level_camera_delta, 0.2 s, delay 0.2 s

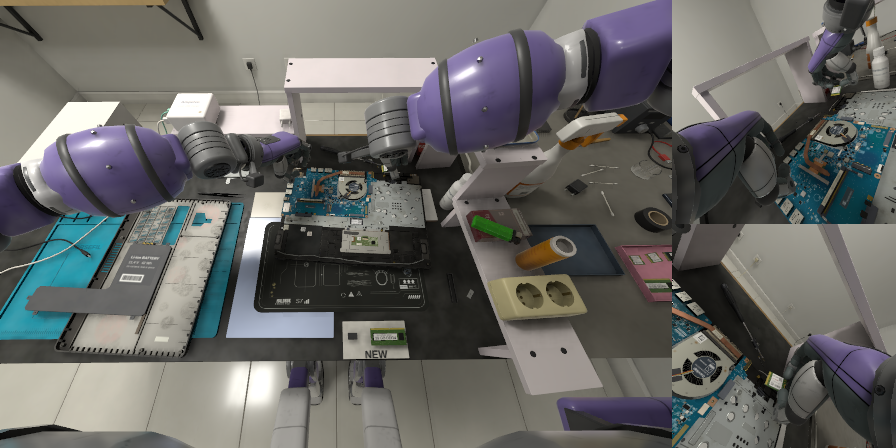R 140 417 367, 35 94 -4, 7 2 100, 11, tips 17 30 106, 19 61 108, 5 52 113, -11 44 106. L -84 427 363, 27 96 10, -54 24 -81, 5, tips 17 -32 106, 18 -62 107, 7 -43 74, -10 -40 66. Base. Head 0 63. Camera 500, 0 89 46, 100 0 0

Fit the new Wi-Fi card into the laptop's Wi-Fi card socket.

R501538523505506509489t500503498i500497499m500499500r500500500 L499539503500500500499t500499499i500500500m500500500r500500501 E500499
